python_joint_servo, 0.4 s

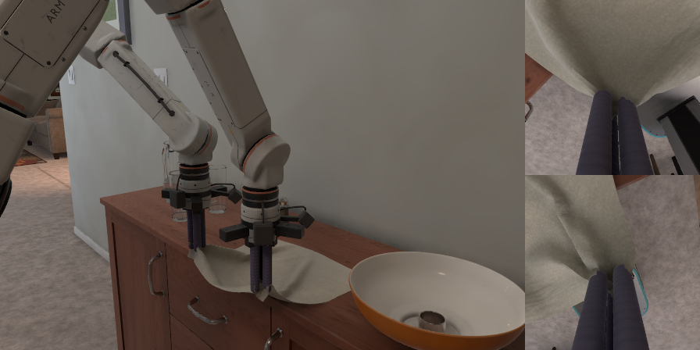R joints 149 1 0 119 6 -34 -14, 514 -243 74, 0 0 -100, 43 -91 0, 9. L joints 130 6 43 105 -34 -57 51, 525 -10 74, 0 0 -100, -49 -87 0, 9. Torso joints 682. Camera 47 -792 457, 63 74 -24, 76 -65 0
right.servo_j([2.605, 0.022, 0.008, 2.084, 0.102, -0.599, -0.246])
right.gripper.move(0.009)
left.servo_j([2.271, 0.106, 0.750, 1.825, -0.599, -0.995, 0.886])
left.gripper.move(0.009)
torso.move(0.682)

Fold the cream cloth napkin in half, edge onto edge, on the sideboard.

right.servo_j([2.603, 0.021, 0.010, 2.059, 0.110, -0.626, -0.238])
right.gripper.move(0.004)
left.servo_j([2.268, 0.110, 0.752, 1.801, -0.582, -1.018, 0.871])
left.gripper.move(0.004)
